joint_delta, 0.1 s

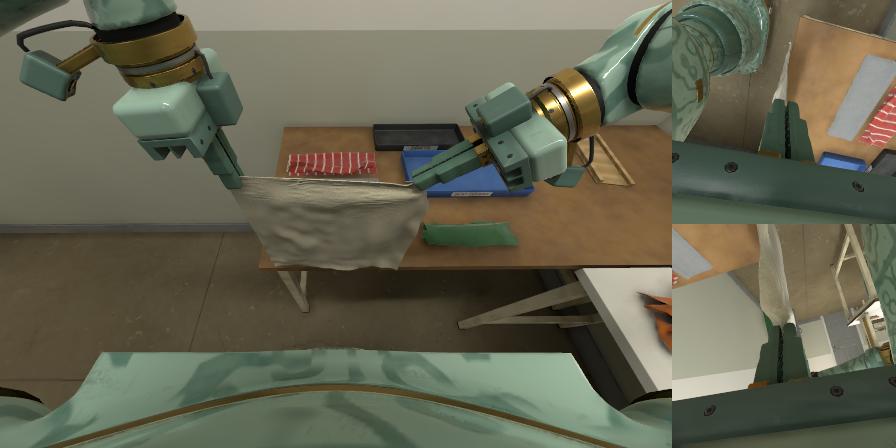R joints 109 68 -90 133 143 -60 -16, 348 -115 328, -3 76 -64, -100 0 5, 2. L joints 105 40 -71 124 158 -128 45, 346 134 331, -5 -8 -100, 100 1 -5, 2. Torso joints 324. Base. Head 0 58. Camera 140 0 545, 53 0 -85, 0 -100 0

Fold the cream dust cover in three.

R477514491521485510498499 L472508497523487519496498 B500500500 E500500
